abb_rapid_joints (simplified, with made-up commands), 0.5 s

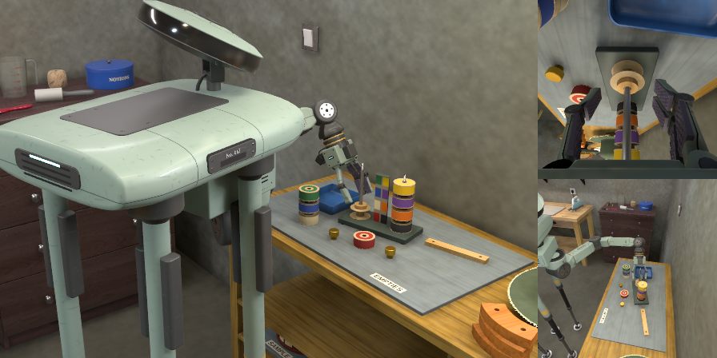R joints -60 90 78 90 64 87 -120, 755 25 93, -2 -50 -87, 100 -3 0, 75. Torso joints 621. Base. Camera -832 -916 866, 73 58 -37, 62 -79 0
MoveAbsJ [-59.7,90.2,77.5,89.7,63.6,87.5,-120.5], v10, fine, tool0;
g_MoveTo 74.7;
Set_torso [620.7];
Set_base [0.0,0.0,0.0];

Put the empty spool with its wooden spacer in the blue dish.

MoveAbsJ [-59.5,88.9,77.8,90.5,64.9,86.8,-121.0], v20, fine, tool0;
Set_torso [618.3];
Set_base [0.2,-0.1,0.0];
